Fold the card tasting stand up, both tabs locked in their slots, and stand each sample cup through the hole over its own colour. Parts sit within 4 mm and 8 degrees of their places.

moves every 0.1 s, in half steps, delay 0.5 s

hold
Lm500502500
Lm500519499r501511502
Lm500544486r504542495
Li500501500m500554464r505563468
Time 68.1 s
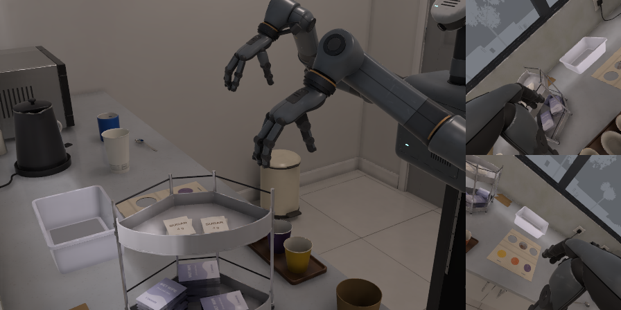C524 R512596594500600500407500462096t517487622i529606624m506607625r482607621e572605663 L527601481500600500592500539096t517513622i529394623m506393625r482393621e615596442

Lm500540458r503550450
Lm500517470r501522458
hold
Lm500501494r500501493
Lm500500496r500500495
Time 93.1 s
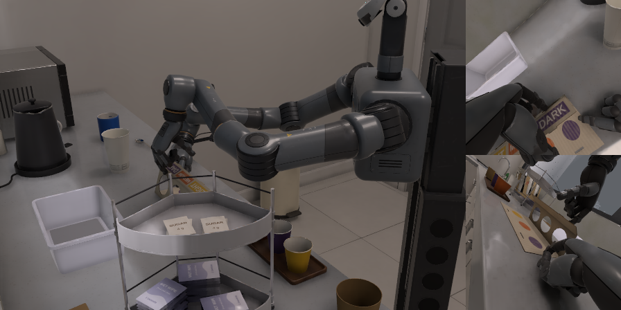C524 R455680605492593463481462410000t536577594i530610620m506540564r487538559e547645659 L457648573535591521578459547056t517507624i527413627m506456575r487460567e513614503

Li500498499
L496504502
hold
Li500501500
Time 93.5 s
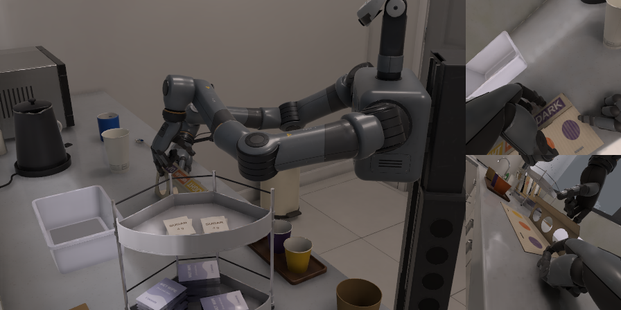C524 R455680605492593463481462409000t536577594i530610620m506540564r487538559e547645659 L457648574536591521578458547062t517507623i528402626m506456575r487460567e513614504

Lt500496500
L497508504t500494500
L500514504t500494500i500502501
L503520505t500494500
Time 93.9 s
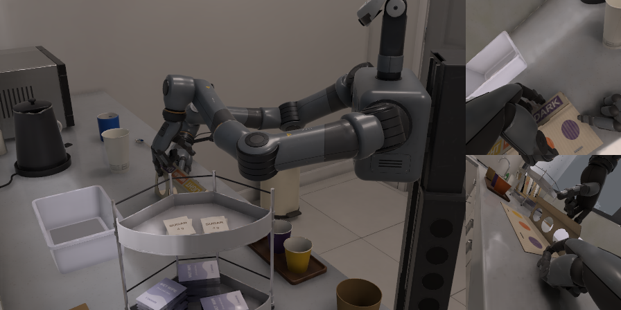C524 R455680605492592463481462409000t536577594i530610620m506540564r487538559e547645659 L457648574536591521578458547064t517507623i529398624m506456575r487460567e513614504

L505524506t500494500
L505526506t500493500
L505528506t500493500i500501500
L509526509t499493500
L512522510t499493500
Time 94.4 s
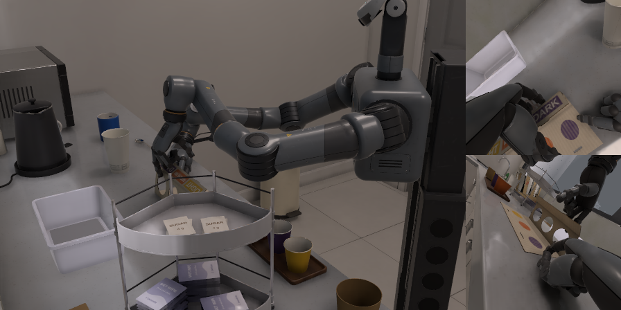C524 R455680605492592463481462409000t536577594i530610620m506540564r487538559e547645659 L458649574536591521578458547057t517501623i529398625m506456575r487460567e513615504

L512514510500500500500t500494500
L512506510499500503500
L513502509t500497500
L513502509499500503500
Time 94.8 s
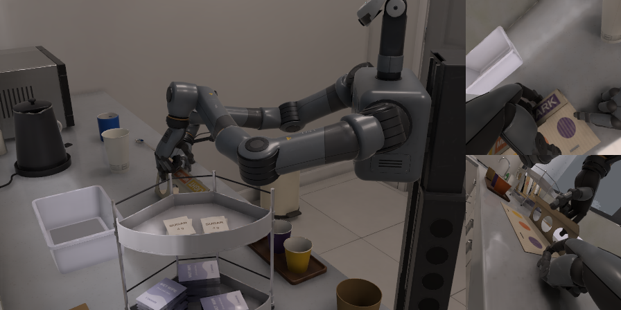C524 R455680605492592463481462409000t536577594i530610620m506540564r487538559e547645659 L459654576536591521578458547050t517494623i529399625m506456575r487460567e514618504

L512504510497500504500
L514506511497500504500e498494501
L514508511497500504500e499492498
L514510511497500504500t500504500e499492498
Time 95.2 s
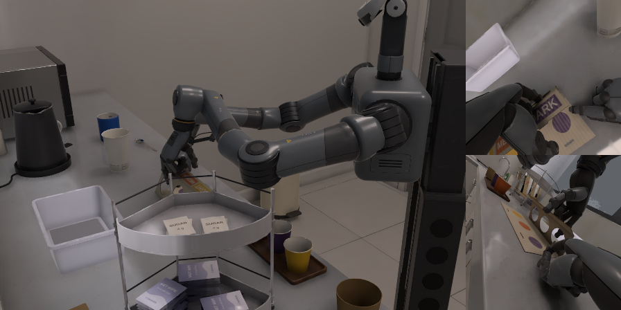C524 R455680605492592463481462409000t536577594i530610620m506540564r487538559e547645659 L463656578535591521578460547042t517487623i529399625m506456575r487460567e514619503

L512510512497500504500t500501500i499508502m500500499r500500499e499490498
L512512510496500504500t501494500i499514503m500500497r500500497e499490498
L512512510496500506500t501487498i499519503e498492501
L512512510496500506500t501487498i499517502m500500497r500500497
